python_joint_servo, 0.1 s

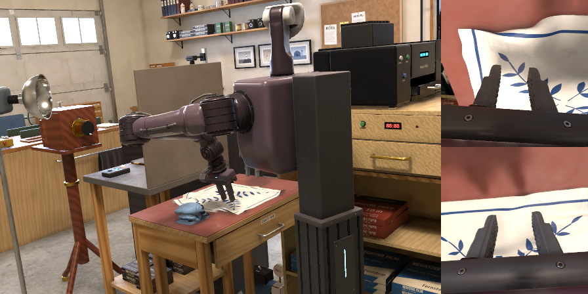R joints 97 35 -115 75 -69 15 25, 565 -230 862, -2 8 -100, -96 -27 0, 40. L joints 82 33 -100 114 -61 -13 92, 400 9 850, 9 -30 -95, 96 27 0, 31. Torso joints 711. Base. Camera -1012 896 1372, 83 -52 -19, -54 -84 -8
right.servo_j([1.693, 0.617, -2.011, 1.311, -1.197, 0.266, 0.438])
right.gripper.move(0.040)
left.servo_j([1.431, 0.583, -1.738, 1.987, -1.064, -0.234, 1.598])
left.gripper.move(0.031)
torso.move(0.711)
base.move(0.000, 0.000, 0.000)

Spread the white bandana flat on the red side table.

right.servo_j([1.691, 0.615, -2.011, 1.308, -1.196, 0.266, 0.437])
left.servo_j([1.397, 0.560, -1.757, 2.045, -1.003, -0.308, 1.632])
